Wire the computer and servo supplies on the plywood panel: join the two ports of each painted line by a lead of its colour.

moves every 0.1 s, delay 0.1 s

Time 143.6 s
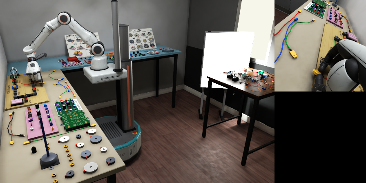C523 R292663681513599505533500406001t526550654i526579656m509564589r485561579l469559572e348536722

R501502500500500501500t499500500i500500501
Rt500499500i500502501
Rt500498500
Rt500499500i500502500
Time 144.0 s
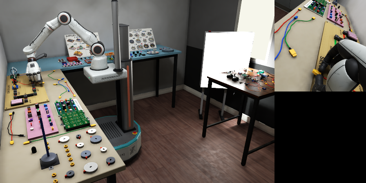C523 R292663681512599505533501406003t526548654i526581657m509564589r485561579l469559572e348536722

hold
R501500501
hold
Rr501500500l499500500
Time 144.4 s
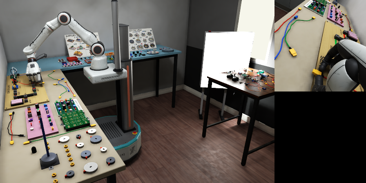C523 R292664681512599505533501406004t526547654i526582656m509564589r485561579l469559572e348536722

Rt499503500i500499499m500498516r501496514l501496512
R501499500t499504500i500497499m500498512r500497511l502497509
Rm500499505r499499505l502499505
Rm500500496r499501497l501501497
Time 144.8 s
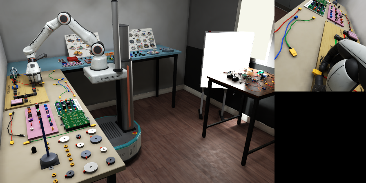C523 R292664681512599505533501406002t525549654i526582656m509562601r486558590l470556581e348536722

R501499500m500500496r500501496
R501498500m500501496r500501496l500501497
R501495500
R501493500t500504499
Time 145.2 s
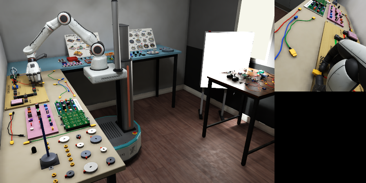C523 R292663681512599505533501406001t525549655i526581656m509563595r486559585l469557577e348536722

R500493501i500498499
hold
hold
hold
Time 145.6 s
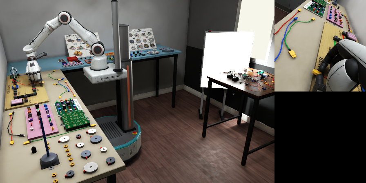C523 R292661681512599505533501406000t525551654i526581657m509563594r486559584l469558576e349535722

R501499500
hold
R501499501498499500500
R501497504492496500500
R501495507486494500500t501502499i501497499m500500499
R501495509484493500500t501503498i501496498m500500498r500501498l501500499
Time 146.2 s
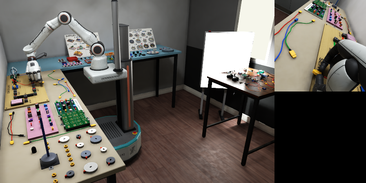C523 R292660682512599495538490408000t525551654i526581657m510563594r486559584l469558576e347536725

R501495509484493499500t501504498i501495498m500500497r500501497l500501498
R500495508484493499500m500501497r500501497l500501497
R500496508483492499500t500505498i501494497m500501497r500501497
R501497508483492499500i501493496
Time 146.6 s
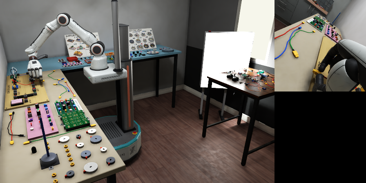C523 R292658683514596475547471416000t525551654i526581657m510564591r486560581l469559574e342541730

R501498508484493499500
R501497509484493498500r499501499
R501497508483492498500l500501499
R501499508483492499500
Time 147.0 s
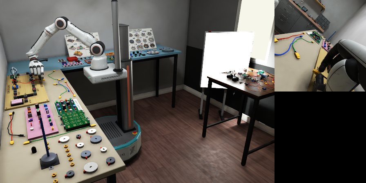C523 R292656686519587454555452432000t525551653i526581657m510564589r486561580l469559573e335550735

R501500508483492499500
R501500508484492499500
R501501507487494500500
R502503506498499502500
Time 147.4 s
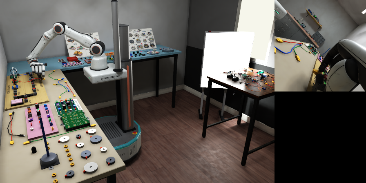C523 R293655689527572436562436454000t525551653i526581657m510564589r485561579l468560572e329561738

R502504505510504505500
R503505505515507508500
R503506506516507509500
R502507506516507508500
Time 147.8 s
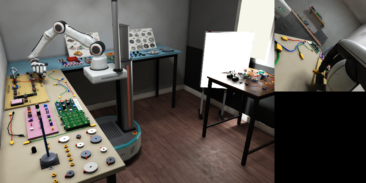C523 R293659692514584448563452439000t525551653i526581657m510564589r485561579l468560572e335550738

R501507505515507508500
R502508506515506508500
R502508506514506508500
R502507503509504505500
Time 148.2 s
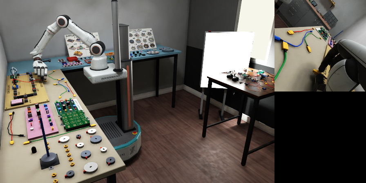C523 R292664695499594467560474424000t525552653i526581657m510564589r485561579l468560572e343540736

R501504501t500503499i501495497
Rt500501500i500499499
R500500500t500499500i500501500
Rt500498500i500501500
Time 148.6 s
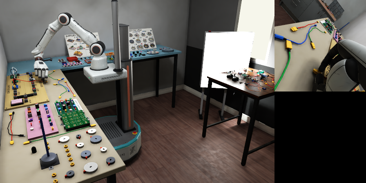C523 R292665696497595470559478423000t526552653i526582657m510564589r485561579l468560572e344539735

Rt500497500i500502500
Rt499496500i499503500
Rt499492502i499507500m500499503r500499502l500499502
Rt498491502m500499508r501496505l500499504
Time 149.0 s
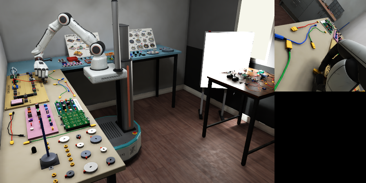C523 R292665696497595470559478423005t526549653i525586657m510564590r485561580l468560572e344539735

Rt498491502m499499508r500497509l501497507
Rt497493502m499500509r500499505l502497508
Rt497494501m499499508r500500503
Ri500499499m500498505r500500503l501498504
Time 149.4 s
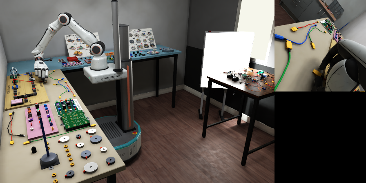C523 R292665696497595470559478423013t526542655i525590657m509562601r486558587l469556581e345538735

R499500499501500499500m500500503l501500503
R498500499507501496500t496497501m500501502r500500503
R498500498512503493500m500501502r500500503
R498501497515504492500t496499501r500500503l500500501
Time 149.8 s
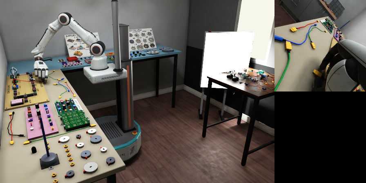C523 R292665696500597477557481420014t525540655i525589656m509562604r486558591l470556584e345538733

R499501497515504492500
R499502497515503492500t498501500
R499502498514503493500
R500501499509502496500t500502499
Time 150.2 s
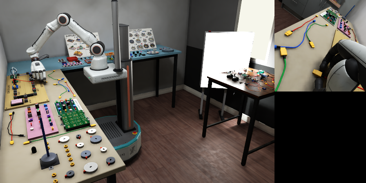C523 R292666696511599500550494414014t523540655i525589656m509562605r486558593l469556585e343540728

Rt500502499
Rt500503499
hold
Rt501502500
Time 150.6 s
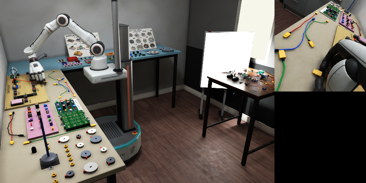C523 R292667696513599504549498413011t523543654i525589656m509562605r486558593l469556585e343540727

hold
R501500500
R502500500t501500500
hold
hold
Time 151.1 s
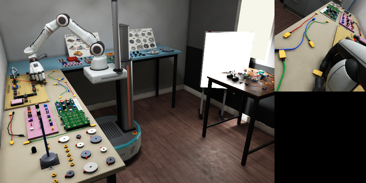C523 R293667696513599504549498413011t524544655i525589656m509562605r486558593l469556585e343540727

hold
R500500501500504500500t500501500
R500501501500507499500t501504499i501496499m500500498r500500499l501500498
R500501501500505499500t500505500i501495500m500500501r500500501l501500500
Rm500500501
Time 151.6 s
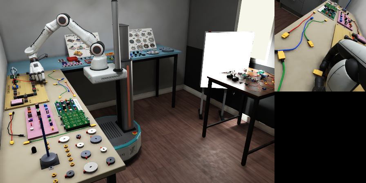C523 R292667696514599504543497410006t525547654i525587656m509562604r486557593l470556584e343540728

Ri500496501l500500501
Rt500502500i500495500
Rt500502500i500495500
Rt500501499i500497498r500500499
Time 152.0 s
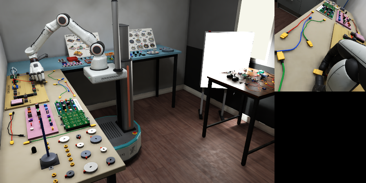C523 R292667696514599504543497410002t525549654i525583657m509561605r486558594l470556585e343540728

Rt501508496i502491495m500500496r500500496l500500497
Rt502514493i503486491m500499495l501500496
Rt502516493i503485492r500500496l501501496
Rt502517493i503484492m500500495r500500496l501501496
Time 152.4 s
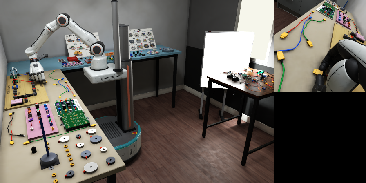C523 R292667696514599504543497410000t525550653i526581655m509561601r486557590l470556582e343540728

R501496500m500500495r500500496
R501492500t502516493r500501496l501501497
R501488500m500500496r500501496l500501497
R501486501m500500496r500501496l500501497
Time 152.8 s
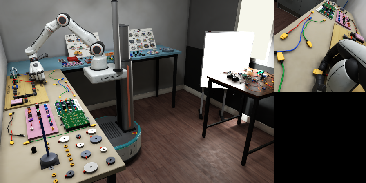C523 R292665696514599504543497410000t525551654i527581656m509561596r486558586l470557577e345538728

R501490501
Rm500501497r499501497l500501497
hold
Rm500502498r499502498l500501498
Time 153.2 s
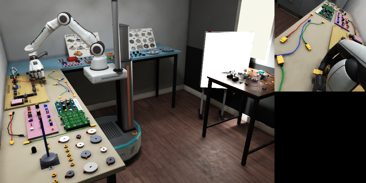C523 R292662696514599504543497410000t525551653i527581656m509562591r486559582l469558574e346537728

R501498499
R499489496499500501500m500502498r500502498
R497479493498500503500
R495471488496500507500
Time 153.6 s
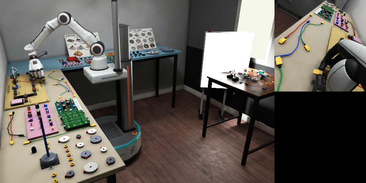C523 R291658694512599502543497410001t525551653i527581656m509564589r486561580l469559572e348535728

R493470482494500511500
R491474478492500514500
R490480476490500515500
R489484475490500515500
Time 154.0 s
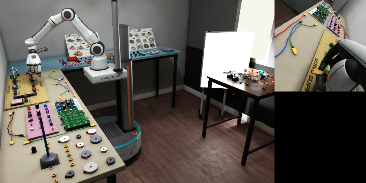C523 R286647684493599491544495410001t525551653i527581656m509564589r486561579l469559572e358528728

R489487474490500515500
R489489473490500516500
R488489472490500516500
R487490472490500516500
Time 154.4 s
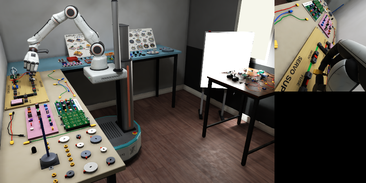C523 R279641670468591475546492411001t525551653i527581656m509564589r486561579l469559572e363524726

R487492471490500516500
R487494471491500516500
R486494471491500517500
R485496471490501517500
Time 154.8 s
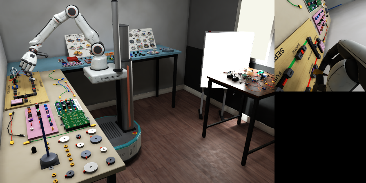C523 R273638657450579465548491413001t525551653i527581656m509564589r486561579l469559572e365523724

R485498471490501516500
R484501469491500517500
R483505469491500517500
R483510470492501517500
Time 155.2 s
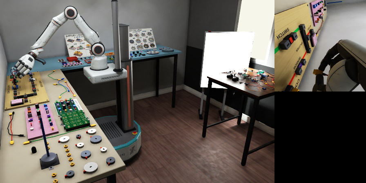C523 R265637643433560456549491413001t525551653i527581656m509564589r486561579l469559572e360527720

R484516473492501516500
R490523481494500513500
R494527490496500509500
R498523496497500505500
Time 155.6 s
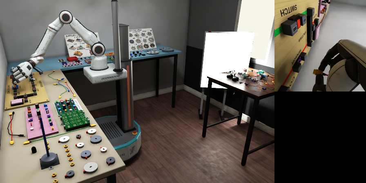C523 R259647634423542452550493414001t525551653i527581656m509564589r486561579l469559572e351535714

R501519499
R502510501499500501500
R501503501
hold
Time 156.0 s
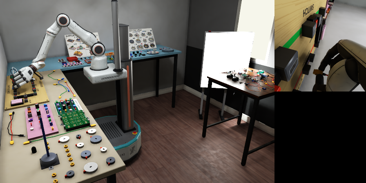C523 R259651633422541452550492414001t525551653i527581656m509564589r486561579l469559572e347539712

hold
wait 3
R500498501
hold
R501499501
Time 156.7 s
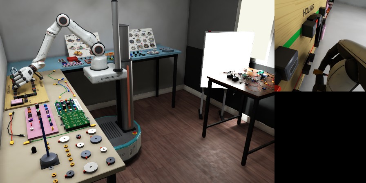C523 R259651634423541452550492414001t525551653i527581656m509564589r486561579l469559572e347539713

hold
hold
R501502501500496500500t503516493
R502505501501492500500
R501506502500494500500
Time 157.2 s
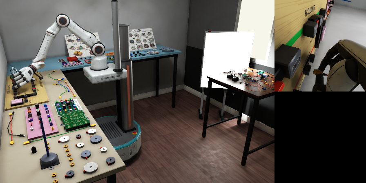C523 R259652633426541447556493417001t525551654i527581656m509564589r486561579l469559572e346540713

R500504502
R501503500
R501503500
R501503500
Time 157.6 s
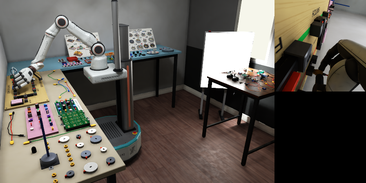C523 R259654633426541446556493418001t525551654i527581656m509564589r486561579l469559572e344542713

hold
hold
R500502501
R500503501
R500504501
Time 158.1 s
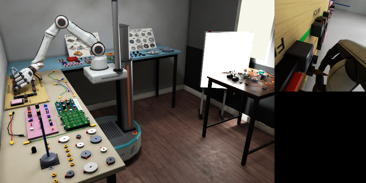C523 R259654634426541446556493418001t524551653i527581656m509564589r486561579l469559572e344542713

hold
hold
R499504500
hold
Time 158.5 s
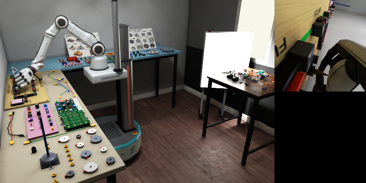C523 R259654634426541446556493418001t524551653i527581656m509564589r486561579l469559572e344542713

R501504501
R503502502
R501501501
R499501500
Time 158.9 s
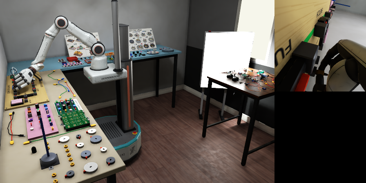C523 R259655634426541446556493418001t524551653i527581656m509564589r486561579l469559572e343543713

R501501501t505516493
R503501502
R501501501
R499501500
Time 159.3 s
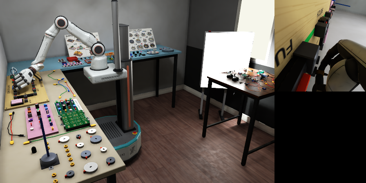C523 R259655634426541446556493418001t526551654i527581656m509564589r486561579l469559572e343543713

R501501501
R504501502
R503501502
R500501500
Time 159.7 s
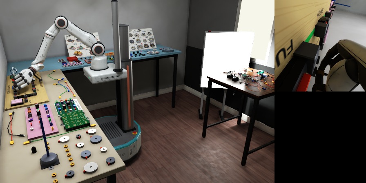C523 R259656634426541446556493418001t526551654i527581656m509564589r486561579l469559572e343543713

R500501500
hold
hold
hold
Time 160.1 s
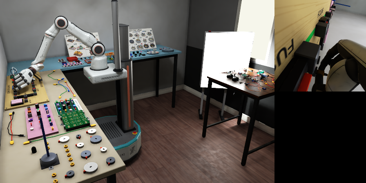C523 R259656634426541446556493418001t526551653i527581656m509564589r486561579l469559572e343543713

hold
R500502500
R499504499
R501504500
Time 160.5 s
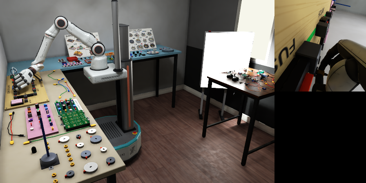C523 R259656633426541446556493418000t525551653i527581656m509564589r486561579l469559572e343544713

R503504502
R501504501
R500504500
R501504501
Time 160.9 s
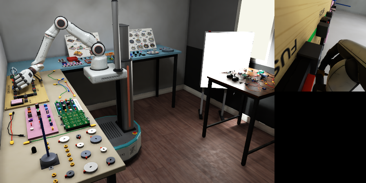C523 R259656633426541446556493418000t525551653i527581656m509564589r486561579l469559572e343544713

R503504502
R501504501
R499504500
R501504500
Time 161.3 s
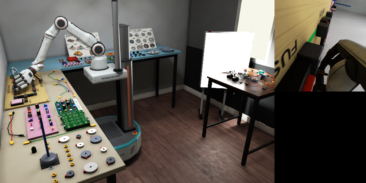C523 R259656633426541446556493418000t525551653i527581656m509564589r486561579l469559572e343544713

R503504502
R502504501
R501504501
hold
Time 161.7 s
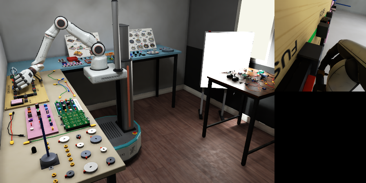C523 R259656634426541446556493418000t524551653i526581657m509564589r486561579l469559572e343544713

hold
R501502501t502508497i501491496
R501499501t500499500i500499500
R501496500502500498500i500501500
R501493500503500496500t500499500i500501500
R501491499503499496500t500499499i500502499
R501492500503499495500t500502500i500497498m500497516r500496514l501496512
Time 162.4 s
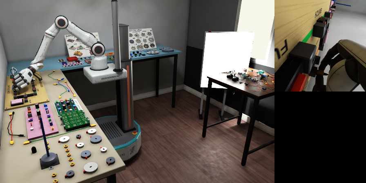C523 R259655633428545448556493417004t524549654i526584657m509564589r486561579l469559572e345541713

R500493500503499495500t501507498i501492496m500497513r500497511l501497509
R500494500503500495500t501509498i501491497m500499504r500500503l501500503
R500496500502500497500i501492497m500500495r500500496l501501496
Rr500501496
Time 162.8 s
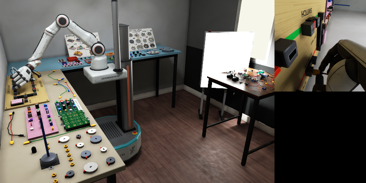C523 R259653633432553449556493418000t525551654i526580656m509562597r486558587l470557578e347539713

R501501501t501508496i501494497m500500496r500501496l501501497
Rt501510495i502492496m500500496r500501496l500501497
R501502501t501512495i502490495m500500496r500501496l500501497
R501504501t501513494i502489494m500501497r499501497l500501497
